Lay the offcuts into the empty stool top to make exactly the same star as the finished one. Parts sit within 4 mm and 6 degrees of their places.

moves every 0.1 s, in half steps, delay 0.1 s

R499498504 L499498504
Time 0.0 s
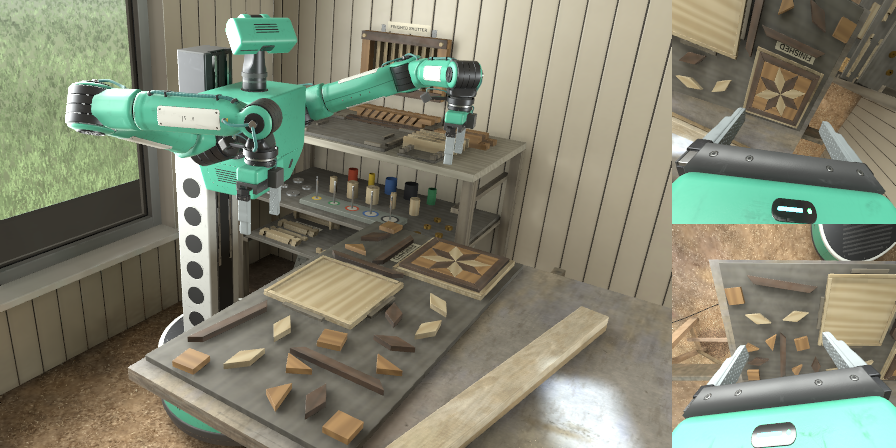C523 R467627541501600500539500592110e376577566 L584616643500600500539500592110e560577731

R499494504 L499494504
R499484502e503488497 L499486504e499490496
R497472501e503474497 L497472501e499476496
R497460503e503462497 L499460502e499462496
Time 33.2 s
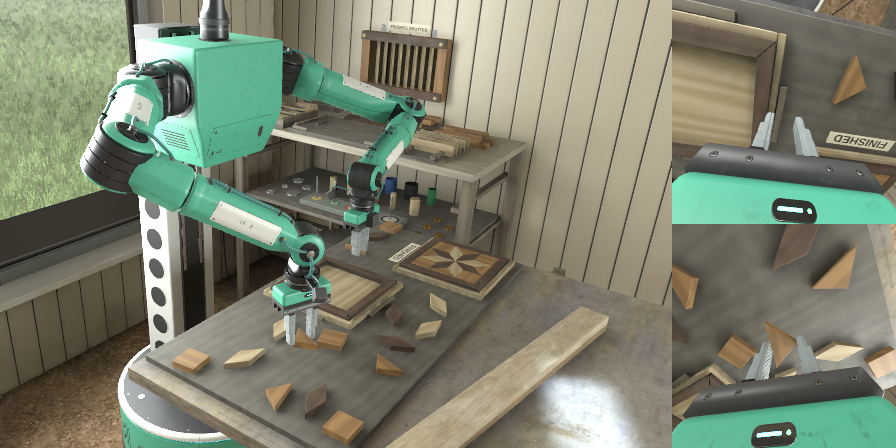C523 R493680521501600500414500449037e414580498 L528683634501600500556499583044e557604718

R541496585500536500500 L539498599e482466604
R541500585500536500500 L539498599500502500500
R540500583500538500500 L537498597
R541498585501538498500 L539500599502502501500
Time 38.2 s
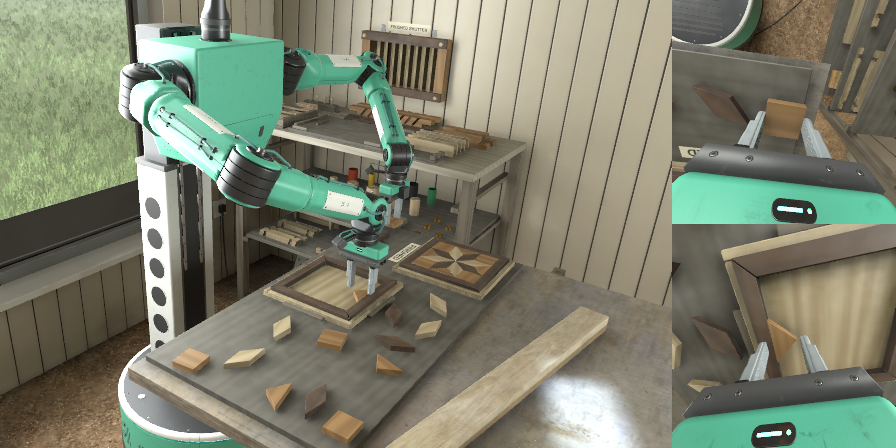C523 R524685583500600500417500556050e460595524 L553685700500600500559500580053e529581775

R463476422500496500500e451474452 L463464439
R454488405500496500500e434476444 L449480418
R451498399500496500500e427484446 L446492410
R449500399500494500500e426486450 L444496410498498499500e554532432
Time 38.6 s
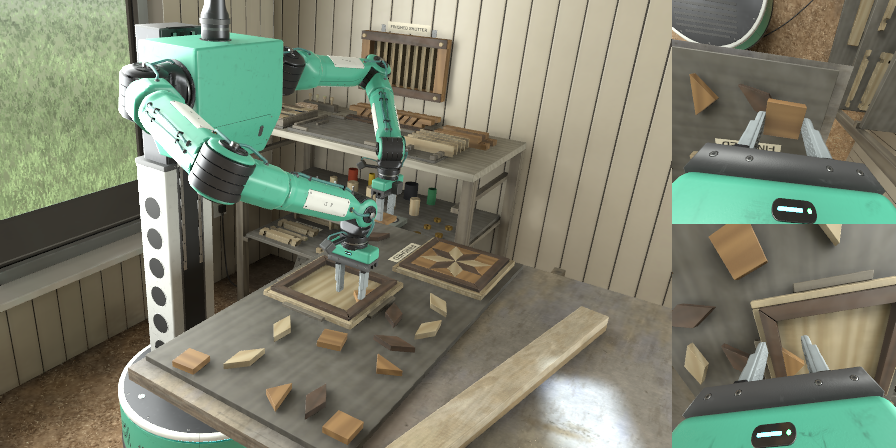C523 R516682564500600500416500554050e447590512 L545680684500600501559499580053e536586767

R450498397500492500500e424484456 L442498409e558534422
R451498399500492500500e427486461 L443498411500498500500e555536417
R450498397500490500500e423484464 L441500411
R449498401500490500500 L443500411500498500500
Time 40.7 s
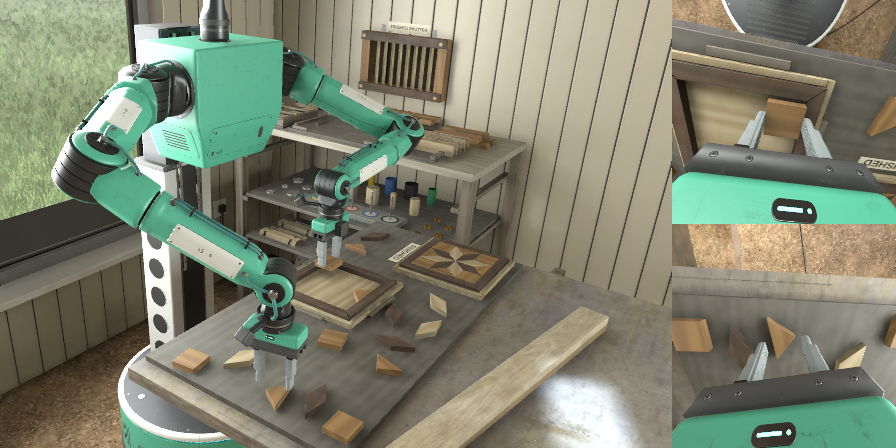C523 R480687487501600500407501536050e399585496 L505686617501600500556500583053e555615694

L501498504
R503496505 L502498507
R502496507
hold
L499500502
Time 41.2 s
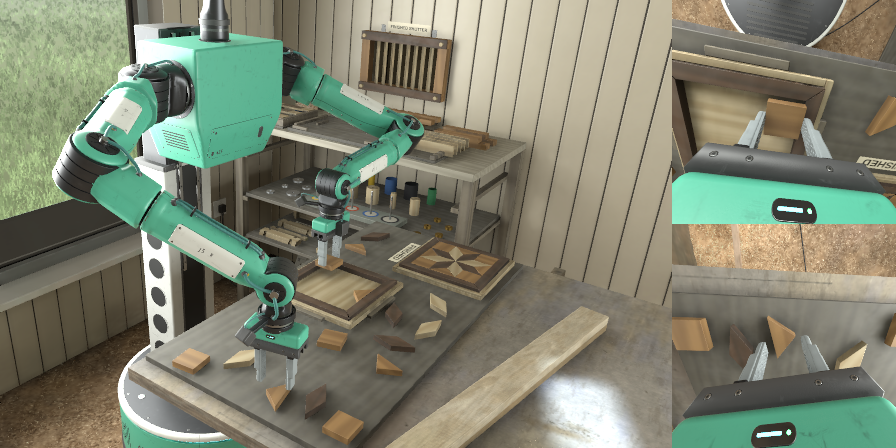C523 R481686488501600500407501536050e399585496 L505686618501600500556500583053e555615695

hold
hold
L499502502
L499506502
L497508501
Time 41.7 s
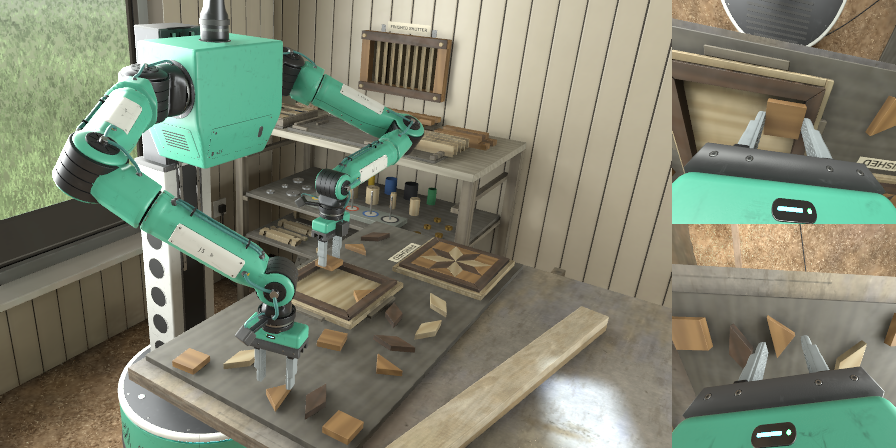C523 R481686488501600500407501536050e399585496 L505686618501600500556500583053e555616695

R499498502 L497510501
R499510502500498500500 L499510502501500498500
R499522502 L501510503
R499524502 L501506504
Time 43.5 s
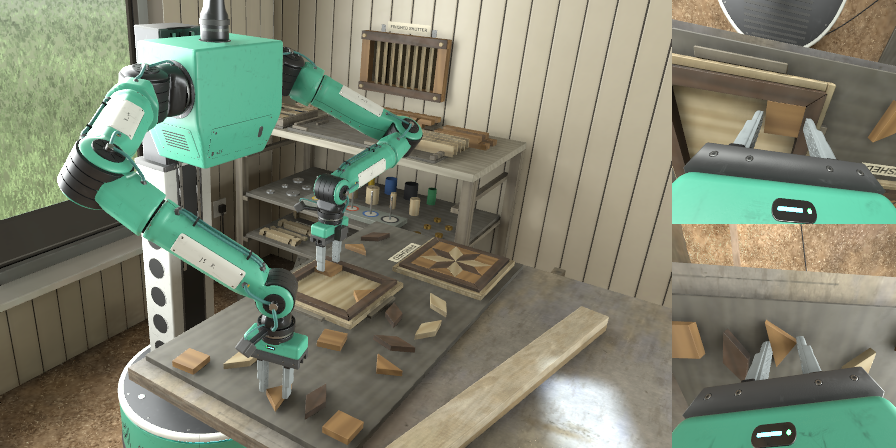C523 R481692488500600500406500535037e401587496 L505690619502600500556499583060e554617695

R501446511500516500500 L512470527e512474527
R503452524500528500500 L527468551500502500500e515464556
R510464547500534500500 L542478575e515460589
R514476566500536500500 L551490593499504502500
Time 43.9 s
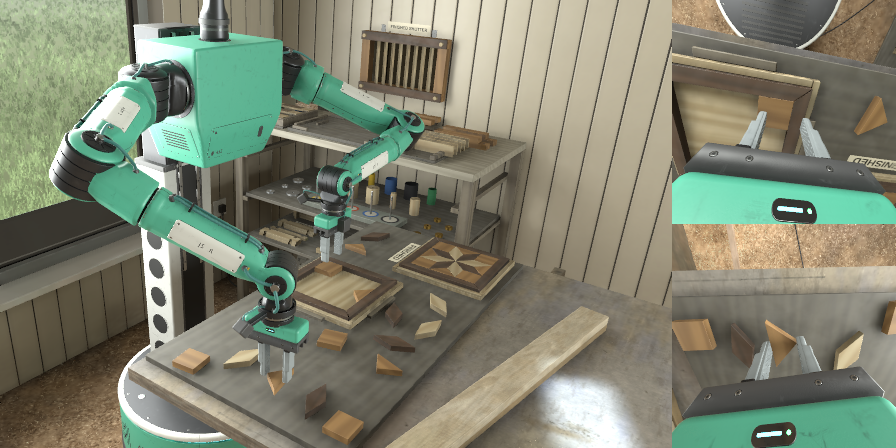C523 R481681491501600500412501548037e398583496 L509683626502600500557499582050e557611706

R515486577499536502500 L556496599
R516494579500536500500e529496501 L554500598500504500500
R514500578500536500500 L549502592
R514498578500538500500 L547506585500504500500e477460596
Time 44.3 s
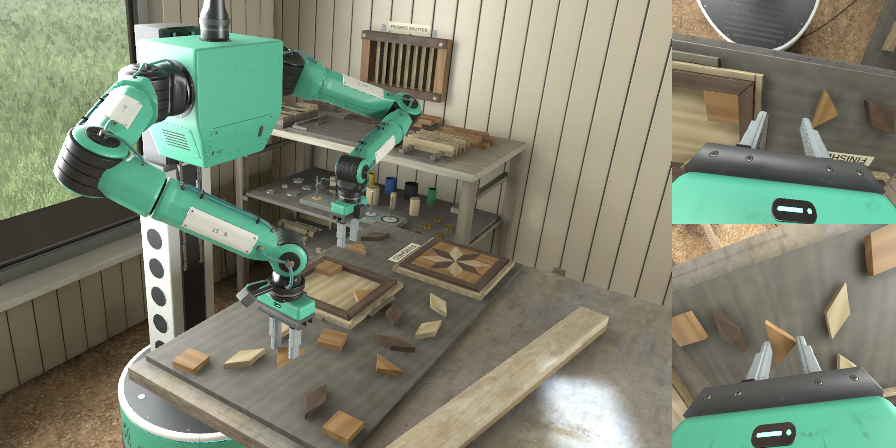C523 R485679507501600500428501569037e402582496 L520683647501600500559500581050e554603732

R514498578500538500500 L535518564500504500500
R515498581500538500500 L525526544
R516500579502538501500 L511520523
R516498579502540501500
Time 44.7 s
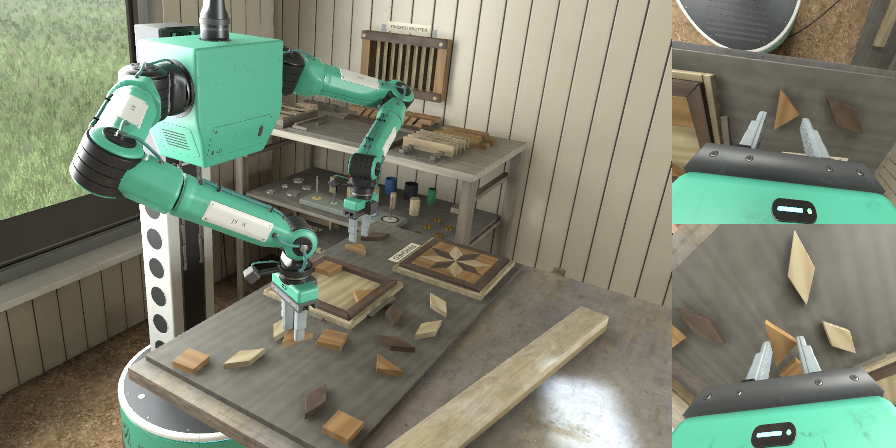C523 R488679524500600499450501587037e409584497 L527687659500600500560500580050e550599743

R515498577500540500500
R514500578500538500500
R514498578501538498500e545510511
R515498577501538498500
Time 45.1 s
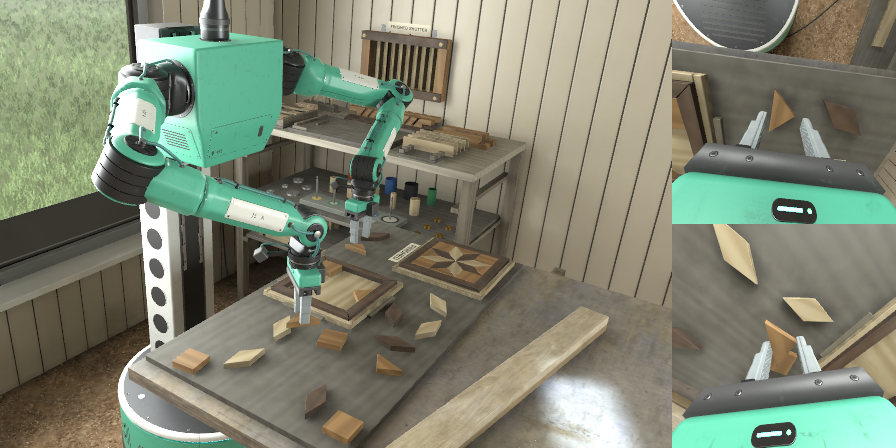C523 R491680541500600500477500597037e418587499 L527687660501600500560500580050e550599743

R514498578500538500500
R514498578500540500500
R514498578500538500500
R515500577500538500500
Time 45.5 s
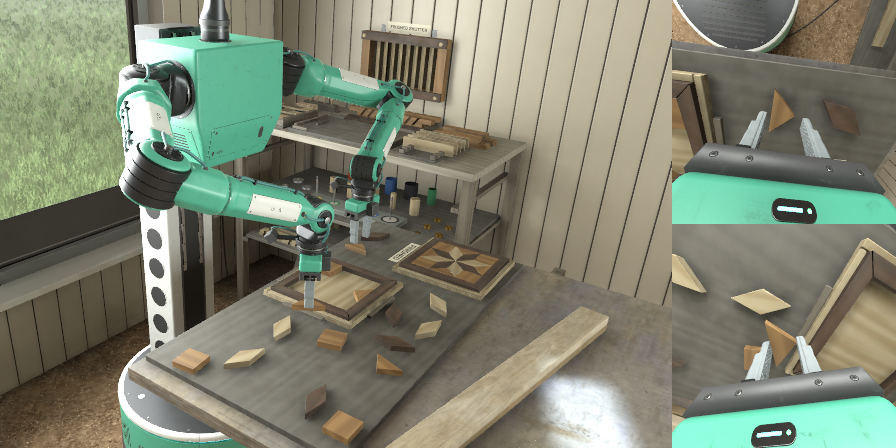C523 R495679557501600500506500600037e429591503 L527687660501600500560500580050e550599743

R513500574500538500500e551520525
R512500571501536498500e548520527
R511502563501536498500e542522527
R508508551502536501500
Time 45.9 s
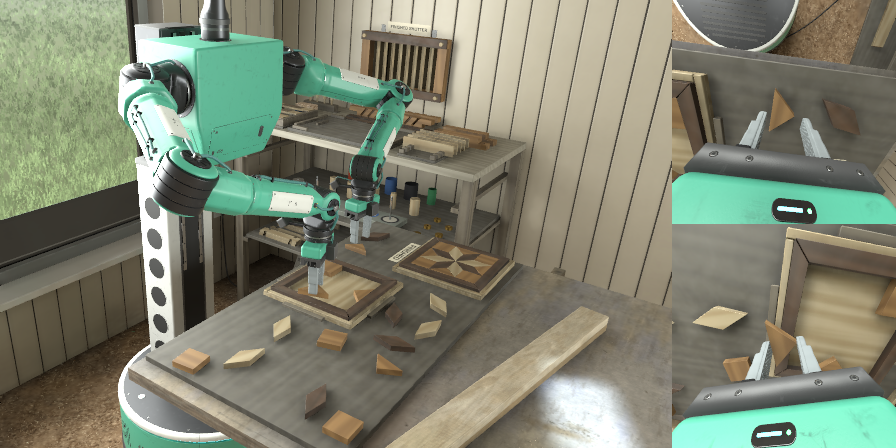C523 R498680573501600500532500595037e439596509 L527688660501600500560500580050e550599743

R507512536502536501500
R503518522500534500500
R501518511501520498500
R497516503501506498500
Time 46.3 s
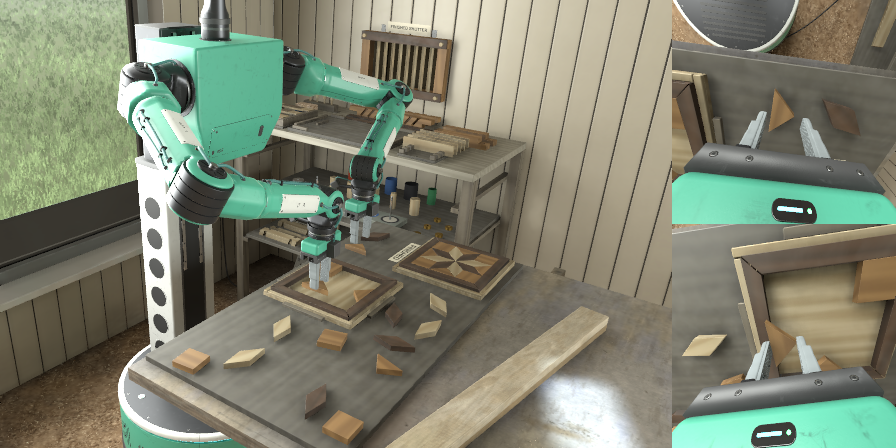C523 R500683580501600500555500584037e442601512 L527688660500600500560500580050e550599743

hold
hold
R498498499
hold
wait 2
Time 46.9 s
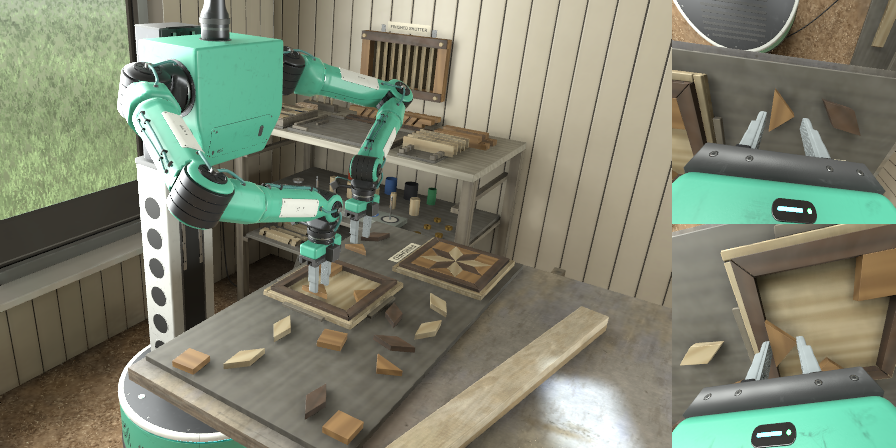C523 R499685580501600500556499583037e441602512 L527687660501600500560500580050e550599743

R496500499 L496498499
R497500497 L497498497
L497498497
hold
hold
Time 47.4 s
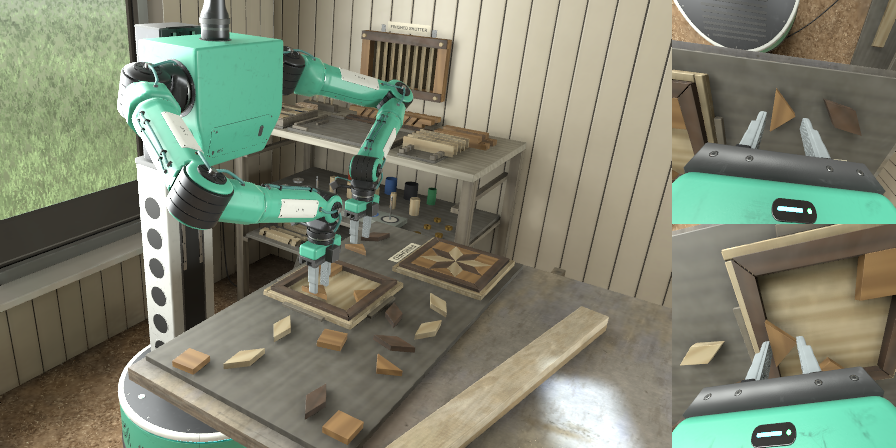C523 R499685580501600500556499583037e441602512 L527687659501600500560500580050e550599742

R498502499
R500504500
R498508499499500502500
R498512499 L498500499
R497512501 L498514499
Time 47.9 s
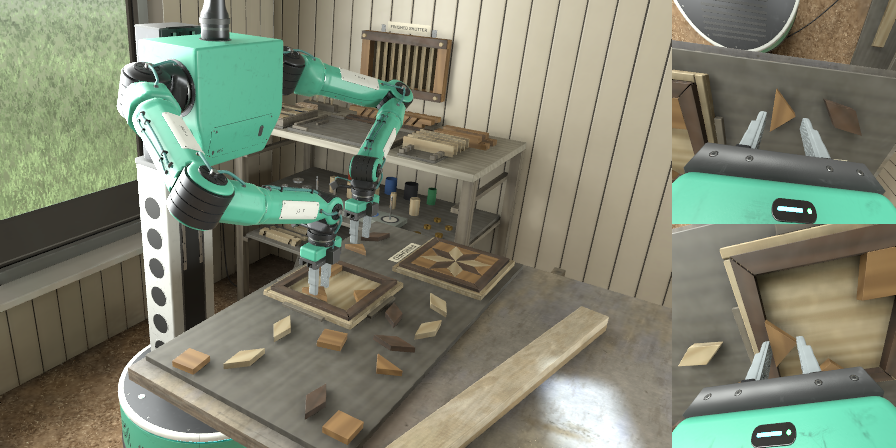C523 R500687580500600500556500583037e442603513 L527688659501600500560500580050e550599742

R497510501 L498526499
R496506499 L497526501
R496502494 L496518501
hold
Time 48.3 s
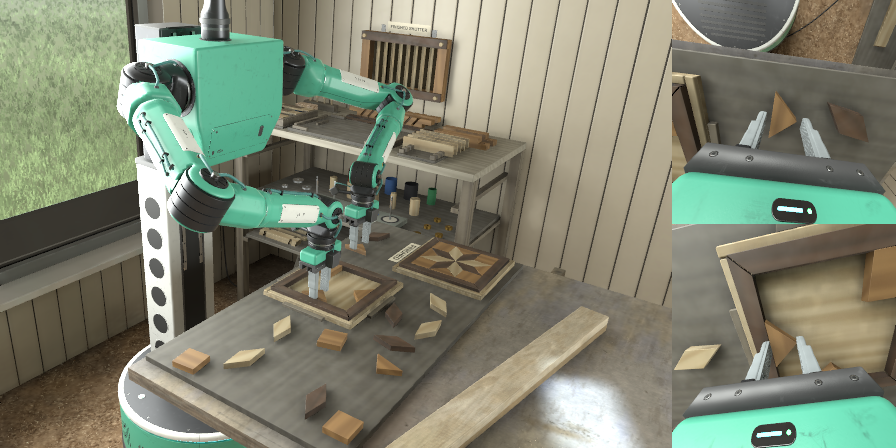C523 R499689579500600500556500583037e441604513 L527693659500600500560500580050e550602741

hold
L500498500
R496500499498500499510 L500498500501500498483
R496500499498500499507
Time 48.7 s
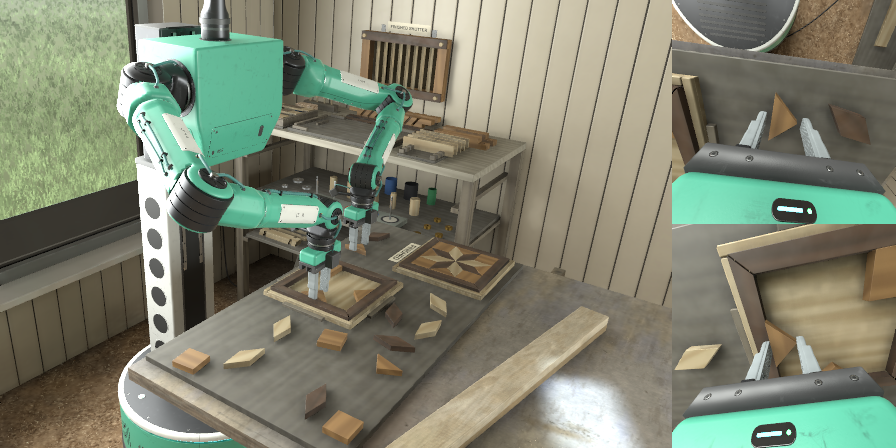C523 R499689579501600500556500583039e441604513 L527693659501600500560500580040e550602741

hold
hold
hold
L497498501500500500495
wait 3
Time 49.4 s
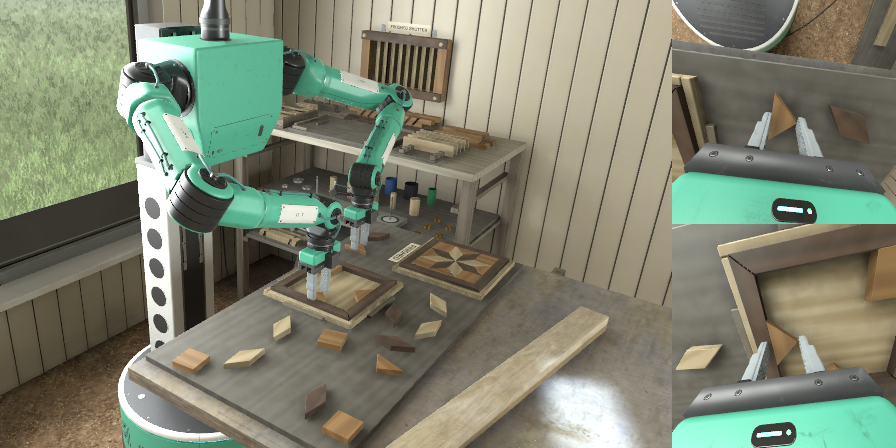C523 R499689579500600499556500583044e441604513 L527693659501600500560499580037e550602741

R498488499 L498476499
R499478496500500500522 L498454499500502500500
R502470475e489474484 L494450494500516500500
R504470449e477466475 L490458486500528500500
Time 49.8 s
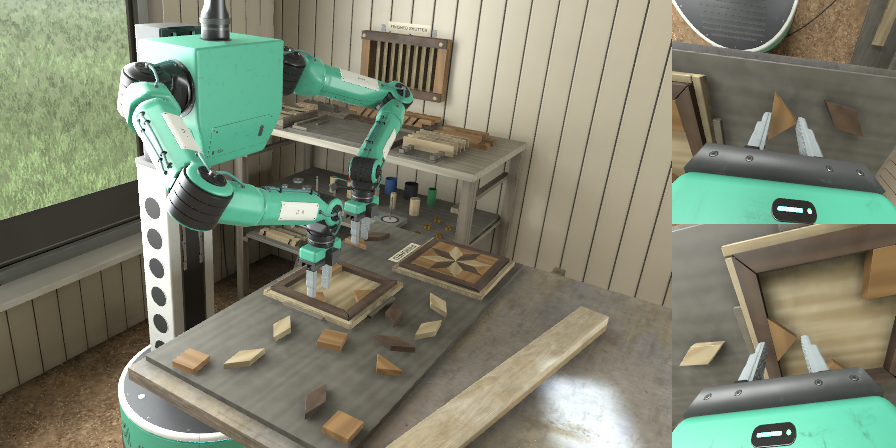C523 R499685577501600499556500583066e440601511 L527686659501600500564500577037e550599742

R508478420 L480466470502534501500e521490463
R509490402 L473476455502536501500e526498441
R510496394 L465484446500536500500
R511498392 L461492445500536500500
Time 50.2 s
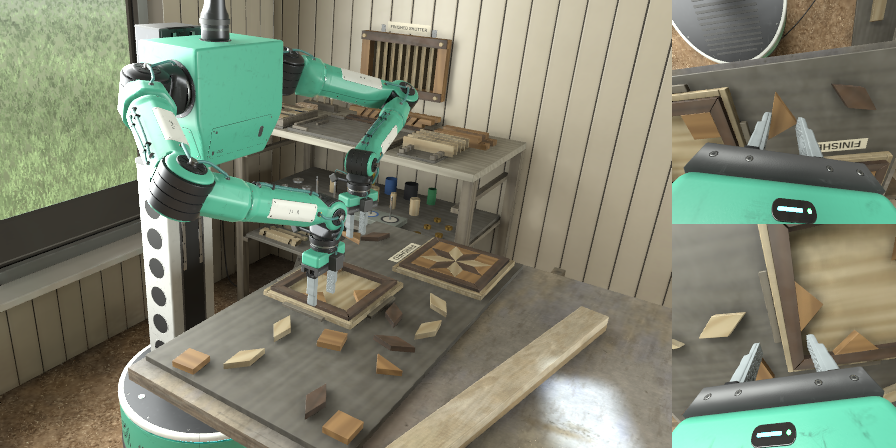C523 R502682558500600500556500583066e431596505 L522681650501600500582499558037e555599732

R510498394 L462496443500538500500
R512498394501500498500 L462500443500538500500
R512498394 L464500444498538499500
R513498392e484488492 L462498443498538499500e511506417
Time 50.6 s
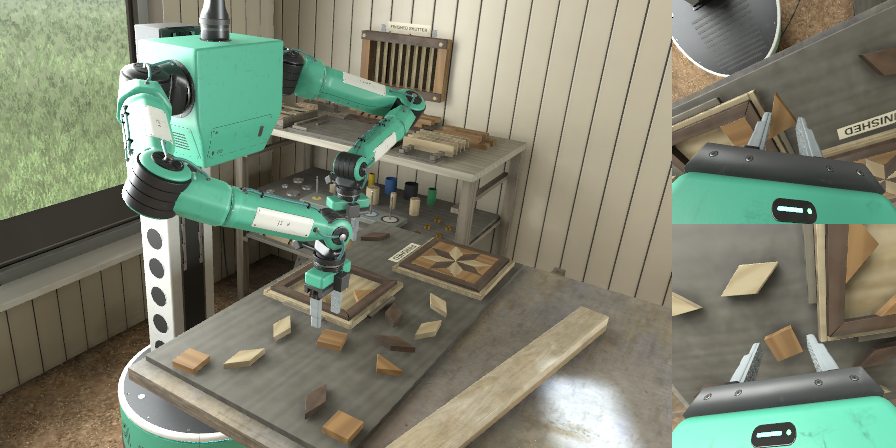C523 R505682534501600500556499583066e423594502 L514681638501600500595499533037e558602716

R512496394498498499500e491488495 L462498443500538500500
R511496396e492496497 L464498444500538500500
R511498396e498500499 L463500446500538500500
R511498396500500500500e506502502 L463498446500538500500
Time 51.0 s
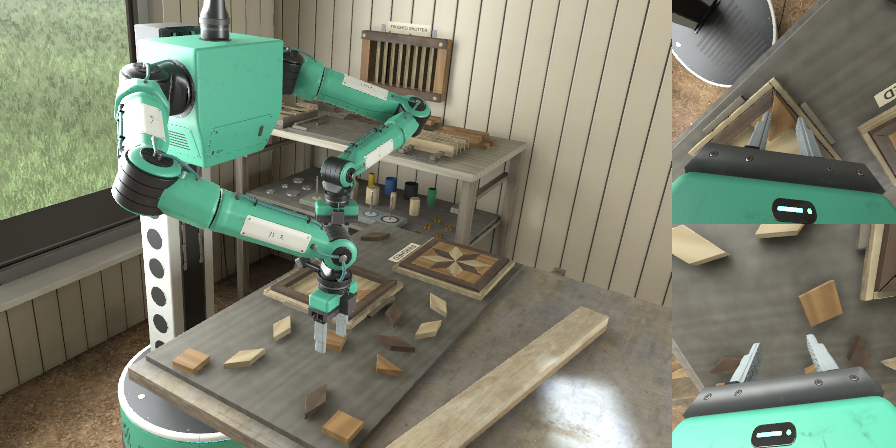C523 R507682512501600500555499584066e421592501 L507681625501600500600499505037e559603697

R512498394e511504504 L463498446500538500500
R511498396e521508507 L465498446497536501500
R512498394e524508510 L466500451497536501500
R511496396 L469502454500538500500
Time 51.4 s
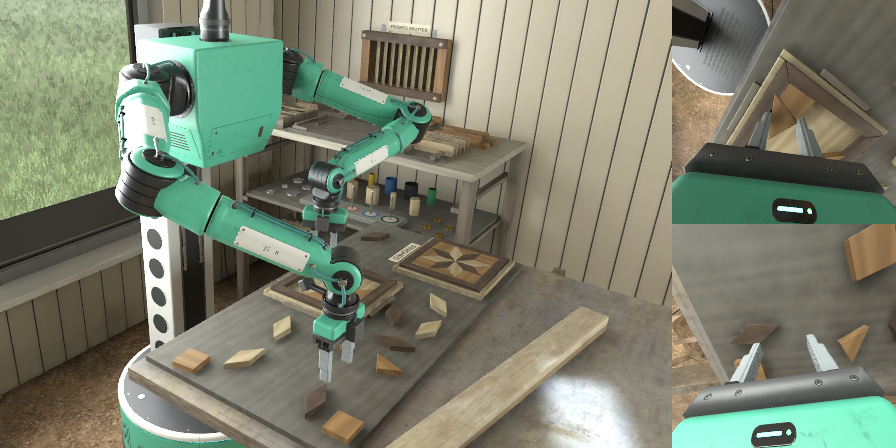C523 R510682488501600501555499584066e424593502 L499681613501600500597499477037e558603681

R511500404 L473504461500536500500
R513504411498498499500 L477506467498536499500
R509514435 L486512479498534499500
R505522460 L491516489500532500500
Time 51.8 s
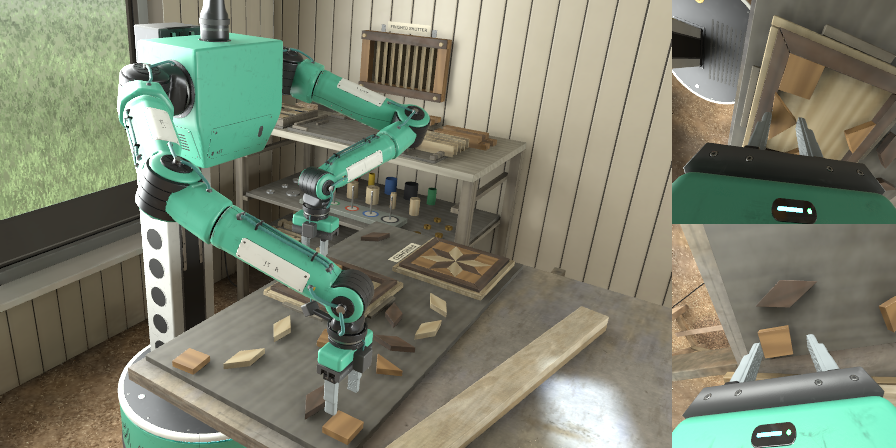C523 R512684469501600501554499584066e432597506 L495683606501600500588499452037e555604671

R502518482 L495516496500520500500
R501504496 L497514501
L499510504
hold
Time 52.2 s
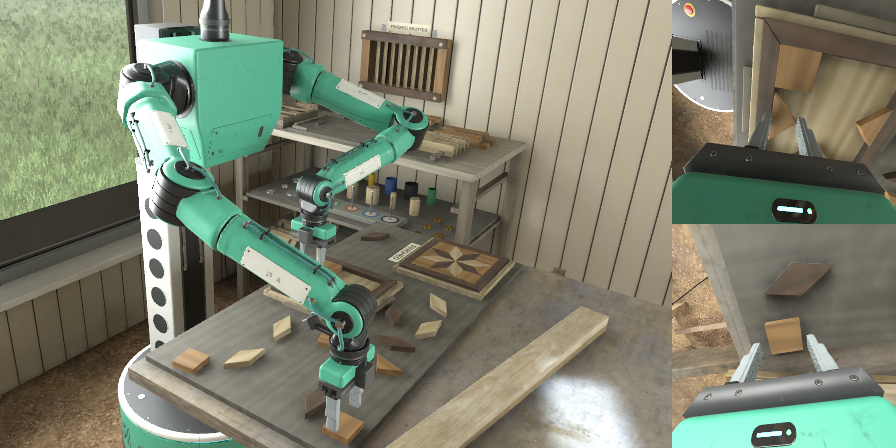C523 R513686467501600500554499584066e434599507 L494686605501600500583499444037e554605670

hold
L499498502
hold
hold
R498496506 L501498504
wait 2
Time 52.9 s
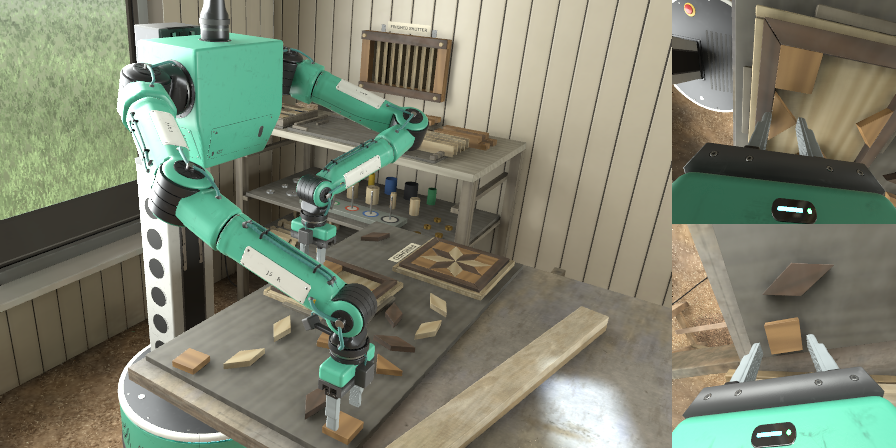C523 R513686467501600500554499584066e434599507 L494686605501600500583499444037e554605670

hold
L499502502
L499504502
L499508502
R499498504 L499512502
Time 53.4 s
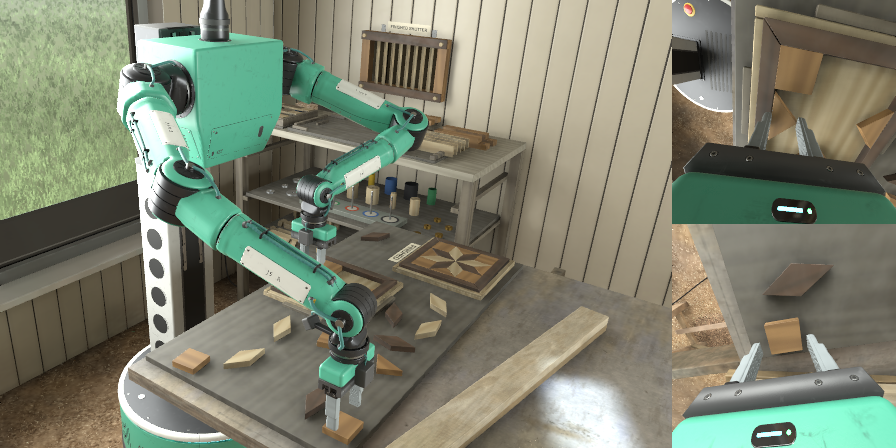C523 R513686467501600500554499584066e434599507 L494687605501600500583499444037e554605670

R501512504 L499512502
R500524506 L499508502
R498526506 L497506503
R499516504 L494502504
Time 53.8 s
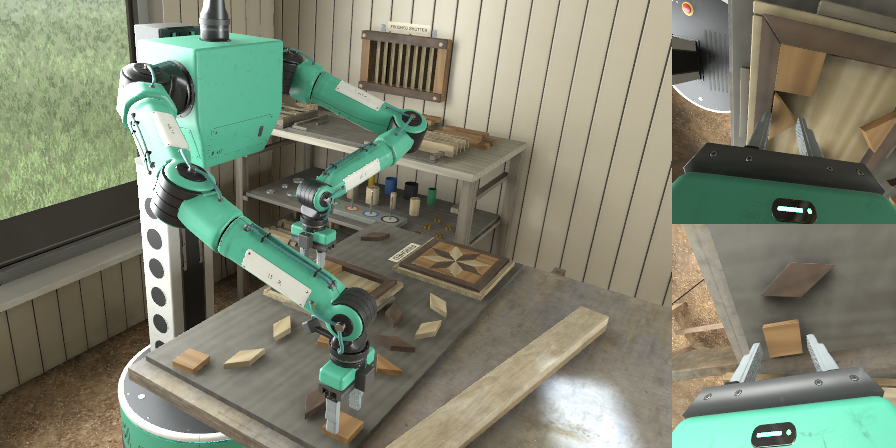C523 R513690467501600500554499584066e436601509 L494689605501600500583499444037e554607670

R499506502
L499498504
hold
R499496504500502500483 L499498504500500500510
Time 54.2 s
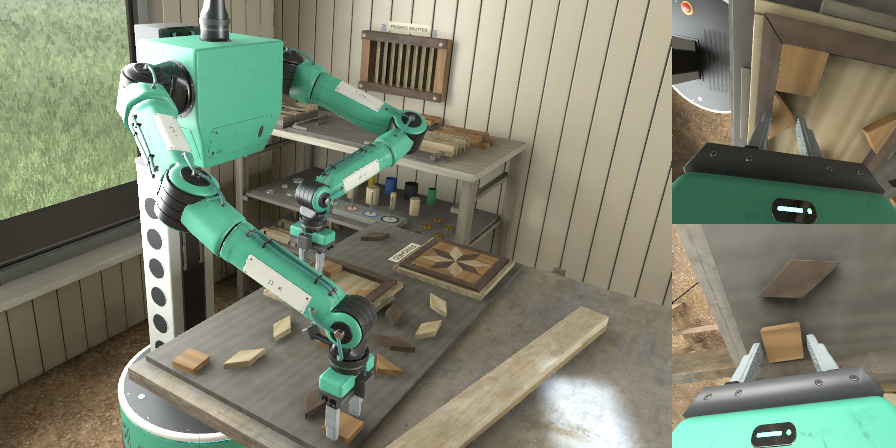C523 R513692467501600500554499584066e436602509 L494690606501600500583499444037e554607670

L499498504500500500507
hold
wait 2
R497496503500500500494
hold
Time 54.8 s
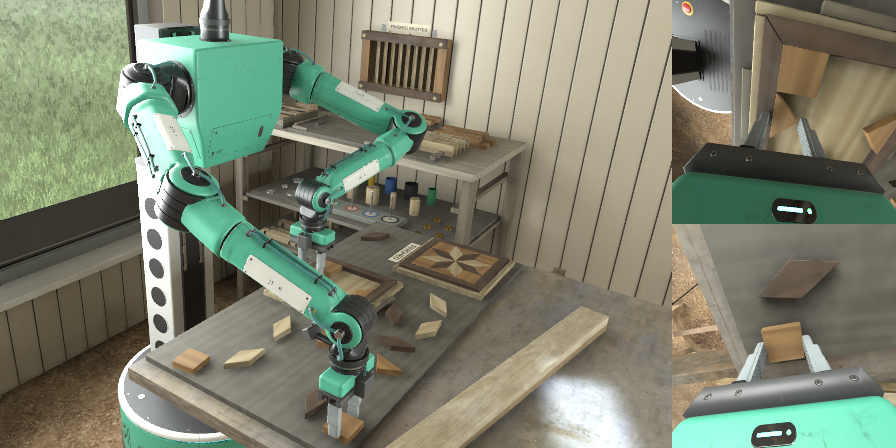C523 R513692467501600500555499584054e436602509 L494690606501600500583499444044e554607670

hold
hold
R499474502 L499490502
R500452506e493470489 L502478501
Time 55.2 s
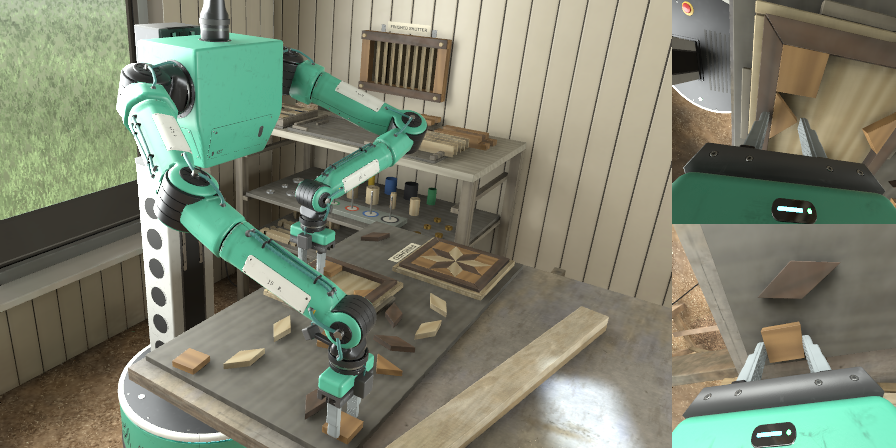C523 R513690467501600501555499584054e435601509 L494689606501600500583499444044e554607670

R499442521 L516460501500498500500
R499446542 L538448500500496500506
R500462570 L571458496500494500500e523456533
R501480593 L597478492500492500500e523458544
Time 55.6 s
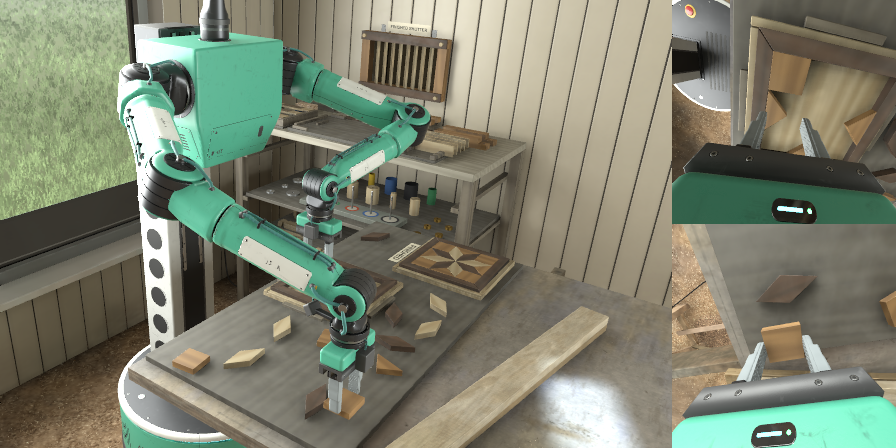C523 R513680475501600500555499584054e429594504 L502680605501600500584499447050e557600674

R501492606 L611492490500490500500
R500496608 L611496490500488500500
R498498607 L611496490500486500500
R499498605e510496501 L607496489500484500500
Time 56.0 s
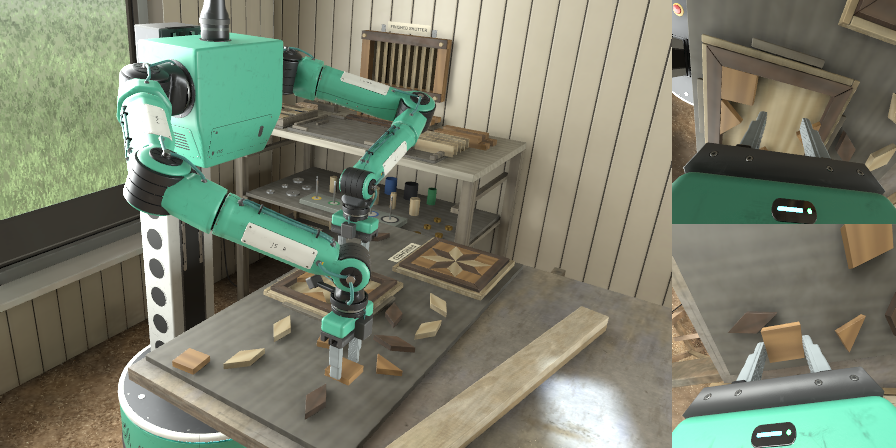C523 R513679497501600500555500584054e425592502 L526679603500600500589500454050e560595684

R500498608 L609498490498482499500
R501498606500500500500 L609498490498482499500
R501498606 L610496492501482498500e503490505
R501498604 L609496490501480498500e501492496
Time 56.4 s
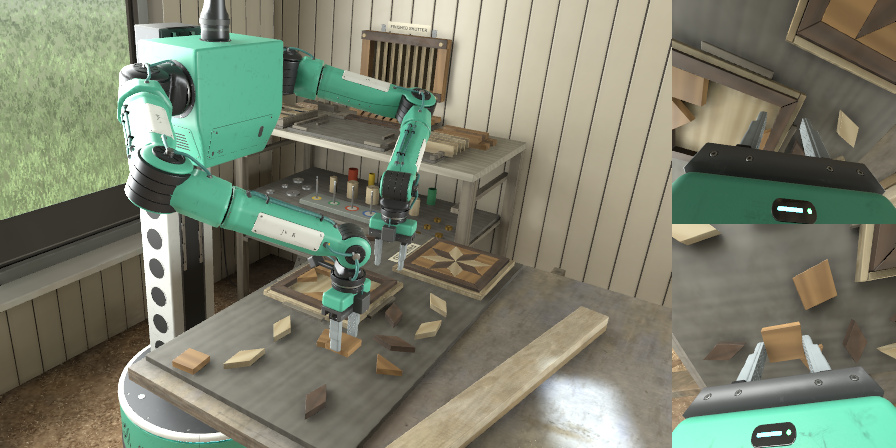C523 R513680520501600500555500584054e427591503 L549679601500600500594500466050e561593688

R499498603500502500500 L609496488499482497500e499498489
R499498605 L609496490498482499500e498502487
R501496604 L609496490500484500500
R501498606 L609498490501488498500
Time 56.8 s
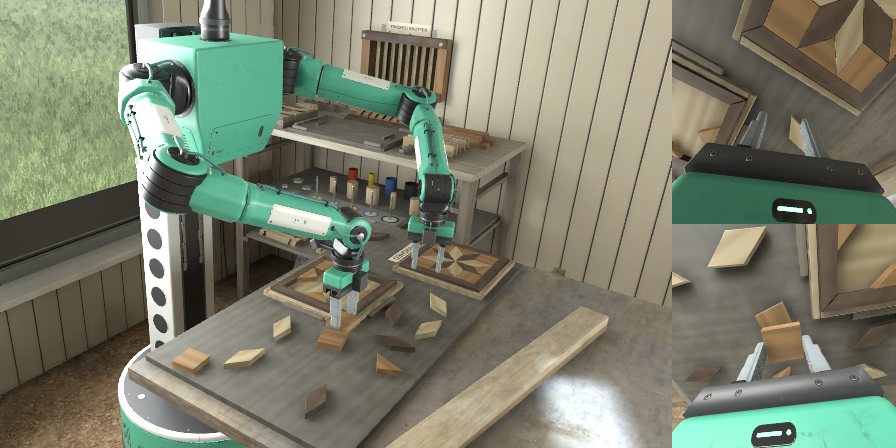C523 R514679542501600499556500583054e433593506 L573678598500600500598500479050e561593686

R501498606e547510524 L605496489499490497500
R500498601e548508527 L598496490499492497500
R499500592e546512528 L585496492501494498500
R497506579e538516525 L565498494500494500500
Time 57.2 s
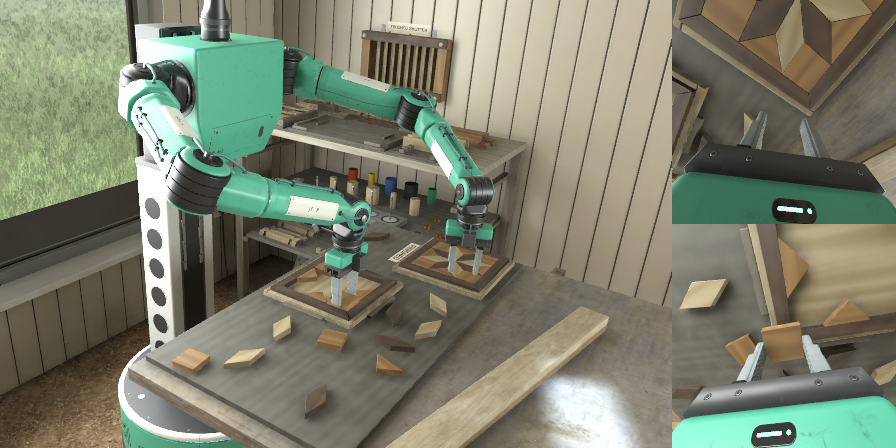C523 R514680563501600499556500583054e443595511 L595678596500600500599500485050e559594678

R497514560 L537500496
R499518540 L511498499
R499518521
R499516508
